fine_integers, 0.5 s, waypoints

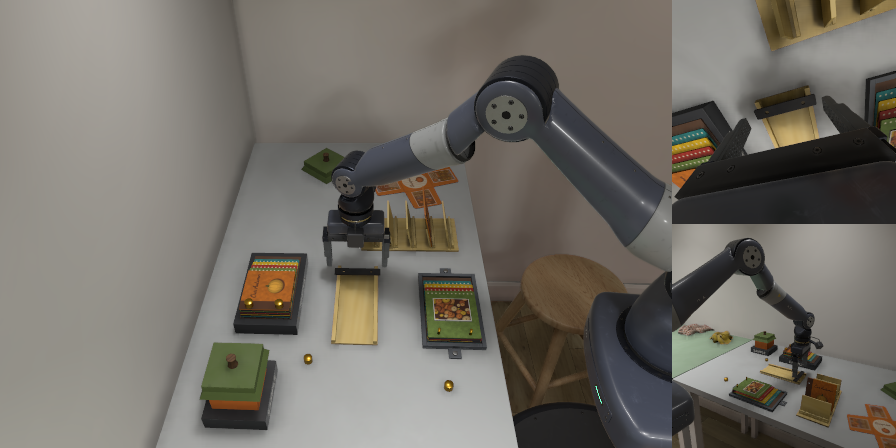R 599 -200 51, 0 0 -100, -100 -9 0, 105. Base. Camera 475 604 869, 15 -74 -66, -99 -16 -5
59889,-19954,5080,-23214,21106,-43,10519,0,0,0

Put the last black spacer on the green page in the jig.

59804,-19916,2498,-23213,21107,-40,10519,5,-3,1
